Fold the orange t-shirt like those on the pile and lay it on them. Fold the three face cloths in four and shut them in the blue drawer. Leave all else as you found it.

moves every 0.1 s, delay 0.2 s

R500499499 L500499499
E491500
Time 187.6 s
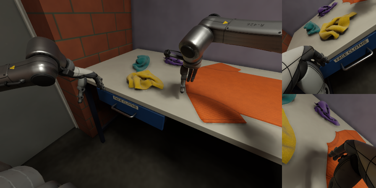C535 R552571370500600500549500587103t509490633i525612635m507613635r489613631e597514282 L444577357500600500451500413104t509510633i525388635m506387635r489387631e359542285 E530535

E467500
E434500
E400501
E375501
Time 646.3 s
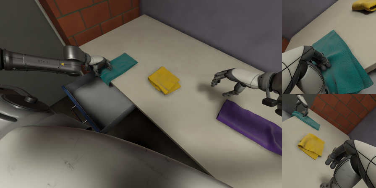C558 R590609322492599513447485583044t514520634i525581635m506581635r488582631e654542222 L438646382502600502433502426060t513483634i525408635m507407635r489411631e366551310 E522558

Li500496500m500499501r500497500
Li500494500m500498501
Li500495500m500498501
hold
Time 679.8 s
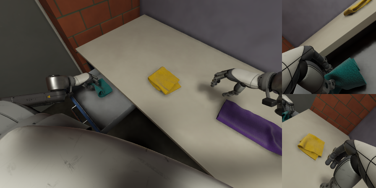C558 R590609322491599513447484583044t514520634i525581635m506581635r488582631e654543222 L421663365521596520432529433008t517459632i525436635m506434635r488437632e357577275 E522558

L499504497501500499500t501484494m500506498r500502499
Lt501484494
Lt501485494
Lt501485494
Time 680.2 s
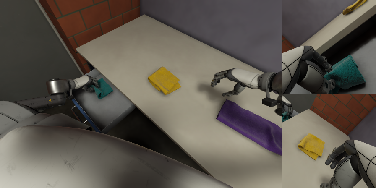C558 R590609322491599513447484583044t514520634i525581635m506581635r488582631e654543222 L420666364522595522432531433008t517459632i525436635m506434635r488438632e357580273 E522558

Lt501484494r500502500
L500500499t501484494
L499501498499500501500t501485494
L498503497498500502500t501484494
L496505496498500502500t501484494
L496506495497500503500t501484494
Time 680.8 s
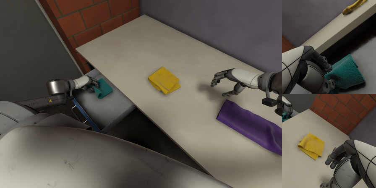C558 R590609322492599513447484583044t514520634i525581635m506581635r488582631e654543222 L419667364521595521432530433008t517459632i525436635m506434635r488438632e357579274 E522558

L497507495497500503500t501484494
L498507496497500503500t501484494
L498508497496500504500t501484494
L498507497497500504500t501484494
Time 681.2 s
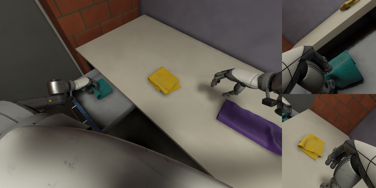C558 R590609322492599513447484583044t514520634i525581635m506581635r488582631e654543222 L418670362517597517431524432008t517459633i525436635m506434635r488438632e357578276 E522558

L498506497498500503500t501484494
L499503497498500501500t501485495
L499501498t500493498i499505498m500503499r500499499
L498500497t499504501i500498500m500498500r500495499
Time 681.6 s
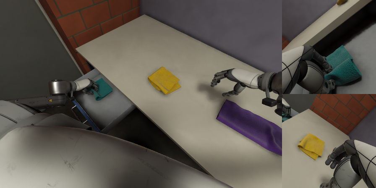C558 R590609322492599513447484583044t514520634i525581635m506581635r488582631e654543222 L417673361513598513430518431008t517459633i525436635m506434635r488438632e357576279 E522558

L498500497t498509501i500494500m501496500r500492499
L498499497t499507501i500496500m501498500r500494500
L498499497t498509500i500494500m500495500r500494500
L498499497i500496501m500497501r500498500
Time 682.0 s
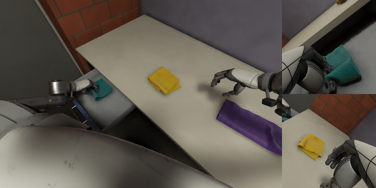C558 R590609322491599513447484583044t514520634i525581635m506581635r488582631e654543222 L416673360513598512430518431020t516467634i525431635m507431635r488431631e357576278 E522558

Lt499505500i500493501m500494500r500495500
L499499498t500501500r500498500
L498499497t499503500i500492500m500492500r500495500
L498499497t500502500i500495500m500495500r500497500
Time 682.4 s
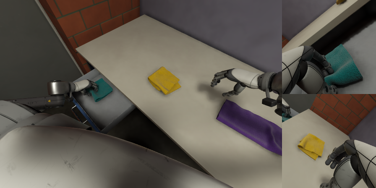C558 R590609322491599513447484583044t514520634i525581635m506581635r488582631e654543222 L415673360513598512430518431032t515473634i525425636m507425635r488426631e357575278 E522558

L498499497t499505500i500493499m500493500r500494500
L498499497t500503500i500496500m500496500r500497500
L499498497t499505500i500496500m500496500r500495500
L499498498t499504500i500499500m500499500
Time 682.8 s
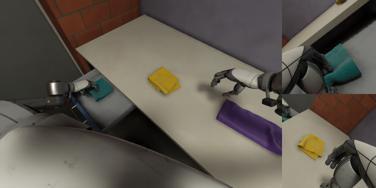C558 R590609322491599513447484583044t514520634i525581635m506581635r488582631e654543222 L414673359513598512430518431042t514476634i525419635m507419635r488421631e357575277 E522558

hold
Li500501500
hold
hold
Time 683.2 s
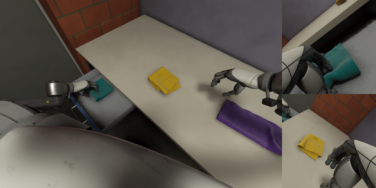C558 R590609322491599513447484583044t514520634i525581635m506581635r488582631e654543222 L414673358513598512430518431048t513481634i525417635m507417635r488417631e356575276 E522558

R497501508501498500500 L500498499
R493502520502495501500 L500497499
R488505532502492503500 L500495499
R485506539503490503500 L501493500501500500500
R484507540504489503500 L500491500
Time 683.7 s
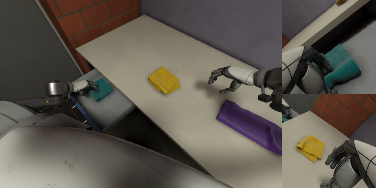C558 R587610331489598514442482579044t514520634i525581635m506581635r488582631e653544231 L414672359513598512430518431048t513481634i525417635m507417635r488417631e356574276 E522558

R485508537504489503500 L500489499501500499500
R486509534503489503500 L501487499
R486509532503489503500 L501486498
R487509529504489503500 L500485499
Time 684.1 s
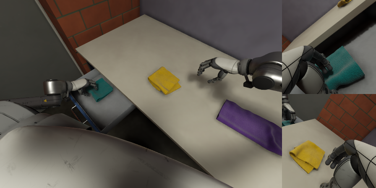C558 R580614347481597516430475567044t514520634i525581635m506581635r488582631e648545249 L414668358514598513430519431048t513481634i525417635m507417635r488417631e355571275 E522558

R488511525504489503500 L501483500501500499500
R489511521504489503500 L501482499
R490512517504489503500 L501482499
R491513513503489503500 L501482500
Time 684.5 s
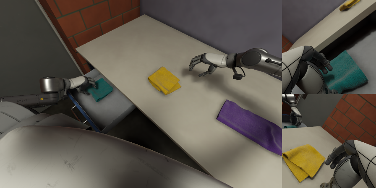C558 R574619359474595517421469553044t514520634i525581635m506581635r488582631e641557261 L414661358515598514430520431048t513481634i525417635m507417635r488417631e354566274 E522558

R491514510503490502500 L502481500501501499500r500499500
R491516506502492502500 L504477500501503499500
R492518503501493502500e486518512 L506473499501504499500
R492520500501494501500 L508469499501505498500
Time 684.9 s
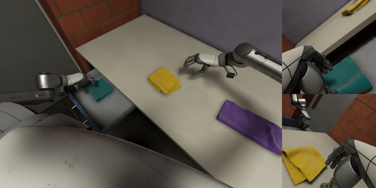C558 R569627364467593516415463539044t514520634i525581635m506581635r488582631e635569267 L416651359516598515429522433048t513481634i525417635m507417635r488417631e353559274 E522558

R491520500501494501500 L511467499501505498500t500501500i500499500
R491520499501494501500 L513466499501505499500
R492519498501494501500 L514468499501505499500
R494516498501494501500 L515471499501505498500
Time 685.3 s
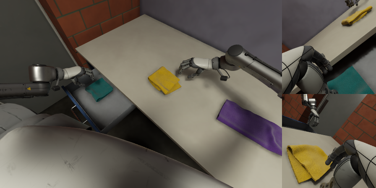C558 R565635364464592514413461530044t514520634i525581635m506581635r488582631e629576271 L420637359519597515425524439049t513482634i525417635m507417635r488417631e352548276 E522558

R495512499501495501500 L515475499501505498500
R495508499500497501500 L516478499502505498500
R496505500 L517481498502505498500
R497504500 L518482498501505498500
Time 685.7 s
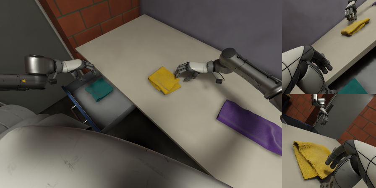C558 R563640364462592512412460524044t514520634i525581635m506581635r488582631e625581273 L426628359522596515421527444049t513482634i525417635m507417635r488417631e353540278 E522558

R497504500 L519483498501505498500
R497504500 L521483498501506498500
R497503500 L523484497501506498500
R498503499 L524486497501505498500
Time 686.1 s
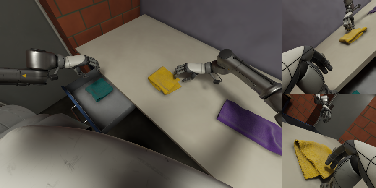C558 R561642365462592512412460524044t514520634i525581635m506581635r488582631e623583274 L436620359526595515417530452049t513482634i525417635m507417635r488417631e355536282 E522558

R498502499 L525487496501505498500
R499501499e497498504 L526489496501505498500
R499501499 L526491496501505498500
Rt500499500 L522493497501505498500
